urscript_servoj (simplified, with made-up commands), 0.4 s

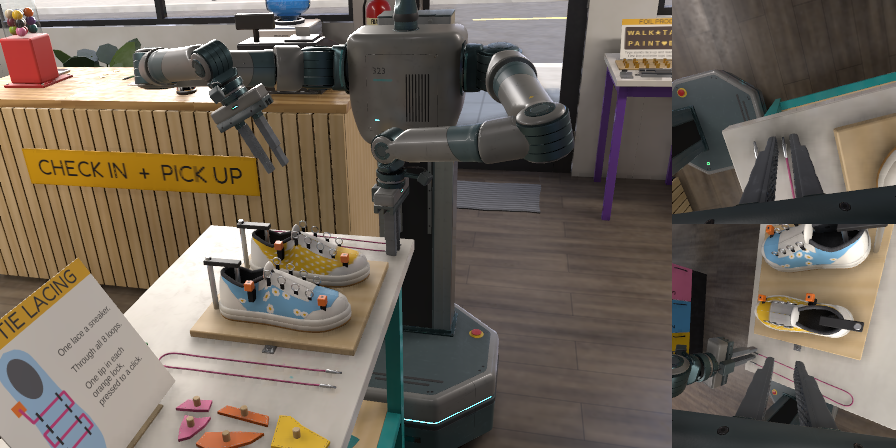R joints 102 62 -86 119 -63 76 -123, 497 -218 1074, 0 47 -88, 1 -88 -47, 28. L joints 87 19 -104 127 -102 80 13, 409 25 835, 0 0 -100, 99 -11 0, 17. Torso joints 676. Base. Camera 1765 306 1574, -86 -27 -43, -27 96 -6
right: servoj([1.7778, 1.0857, -1.5020, 2.0849, -1.1039, 1.3249, -2.1382])
right: rq_move(199)
left: servoj([1.5190, 0.3290, -1.8198, 2.2138, -1.7747, 1.3877, 0.2333])
left: rq_move(221)
set_torso([0.676])
set_base([0.000, 0.000, 0.0000])

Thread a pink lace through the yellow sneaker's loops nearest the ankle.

left: servoj([1.5168, 0.3296, -1.8203, 2.2128, -1.7752, 1.3885, 0.2404])
left: rq_move(254)
set_base([0.000, 0.000, 0.0003])
